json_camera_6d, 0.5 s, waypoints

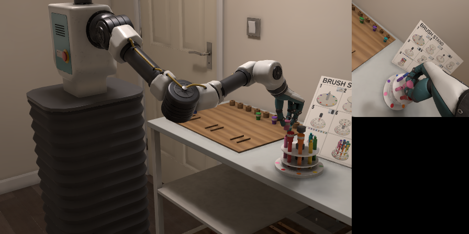R 377 15 1540, 6 94 34, 82 -24 52, 14, tips 15 32 124, 24 61 125, 5 61 125, -10 43 56, -22 42 51. Base. Camera 691, -3 -95 -32
{"arm": {"position": [0.377, 0.015, 1.540], "rotation": [-0.569, -0.245, 0.785, 0.820, -0.239, 0.520], "gripper": 0.014, "thumb": [0.015, 0.032, 0.124], "index": [0.024, 0.061, 0.125], "middle": [0.005, 0.061, 0.125], "ring": [-0.010, 0.043, 0.056], "little": [-0.022, 0.042, 0.051]}, "base": [0.000, 0.000, 0.000]}

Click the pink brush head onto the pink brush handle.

{"arm": {"position": [0.378, 0.024, 1.544], "rotation": [-0.569, -0.245, 0.785, 0.820, -0.239, 0.520], "gripper": 0.000, "thumb": [0.018, 0.057, 0.113], "index": [0.021, 0.047, 0.120], "middle": [0.005, 0.050, 0.119], "ring": [-0.010, 0.042, 0.056], "little": [-0.021, 0.041, 0.051]}, "base": [0.000, 0.000, 0.000]}
